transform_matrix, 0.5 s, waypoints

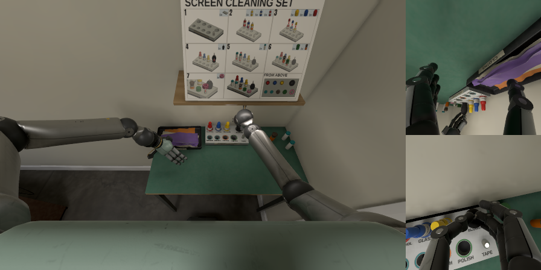R 712 -234 114, 59 -19 -78, -17 -98 11, 2, tips 0 -8 143, 23 20 147, 0 11 148, -23 19 147. L 517 150 94, 23 -39 -89, 85 52 -1, 126, tips 0 75 145, 23 -74 147, 0 -74 147, -23 -74 147. Base. Head 0 54. Camera 128 1 784, 58 0 -81, 0 -100 0
right matrix: 0.787 -0.174 0.592 0.712 -0.073 -0.979 -0.190 -0.234 0.612 0.106 -0.783 0.114; gripper: 0.002; thumb: 0.000 -0.008 0.143; index: 0.023 0.020 0.147; middle: 0.000 0.011 0.148; ring: -0.023 0.019 0.147
left matrix: -0.466 0.854 0.232 0.517 0.758 0.520 -0.393 0.150 -0.457 -0.007 -0.890 0.094; gripper: 0.126; thumb: 0.000 0.075 0.145; index: 0.023 -0.074 0.147; middle: 0.000 -0.074 0.147; ring: -0.023 -0.074 0.147
base: 0.000 0.000 0.000
head: 0.001 0.948

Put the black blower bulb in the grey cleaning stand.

right matrix: 0.787 -0.174 0.592 0.712 -0.074 -0.979 -0.190 -0.234 0.613 0.106 -0.783 0.101; gripper: 0.000; thumb: 0.000 0.000 0.139; index: 0.023 0.019 0.147; middle: 0.000 -0.003 0.142; ring: -0.023 0.020 0.147
left matrix: -0.466 0.854 0.232 0.517 0.758 0.520 -0.393 0.150 -0.456 -0.007 -0.890 0.094; middle: 0.000 -0.073 0.147
